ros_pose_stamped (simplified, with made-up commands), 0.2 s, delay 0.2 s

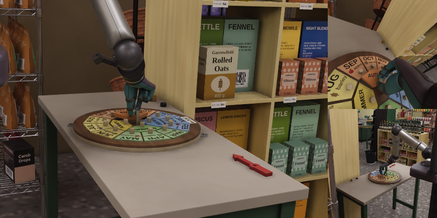R 523 67 54, 1 17 -99, 70 70 12, 6, tips 16 31 124, 23 52 125, 7 51 125, -10 43 56, -22 42 51. Base. Camera 0 -1224 437, 42 87 -26, 90 -42 5
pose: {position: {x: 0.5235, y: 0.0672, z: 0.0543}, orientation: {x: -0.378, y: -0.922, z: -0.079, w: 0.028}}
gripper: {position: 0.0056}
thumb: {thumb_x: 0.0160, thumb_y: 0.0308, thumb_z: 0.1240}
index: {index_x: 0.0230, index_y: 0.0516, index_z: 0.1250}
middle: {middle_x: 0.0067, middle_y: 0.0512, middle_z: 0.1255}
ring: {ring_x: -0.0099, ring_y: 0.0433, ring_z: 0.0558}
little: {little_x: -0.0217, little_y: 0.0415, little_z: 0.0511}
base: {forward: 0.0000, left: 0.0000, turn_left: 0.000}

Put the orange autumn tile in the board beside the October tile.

pose: {position: {x: 0.5257, y: 0.0685, z: 0.0456}, orientation: {x: -0.324, y: -0.942, z: -0.084, w: 0.017}}
gripper: {position: 0.0000}
thumb: {thumb_x: 0.0150, thumb_y: 0.0413, thumb_z: 0.1212}
index: {index_x: 0.0222, index_y: 0.0478, index_z: 0.1236}
middle: {middle_x: 0.0055, middle_y: 0.0457, middle_z: 0.1225}
ring: {ring_x: -0.0100, ring_y: 0.0436, ring_z: 0.0556}
little: {little_x: -0.0212, little_y: 0.0411, little_z: 0.0517}
base: {forward: 0.0001, left: 0.0002, turn_left: 0.000}
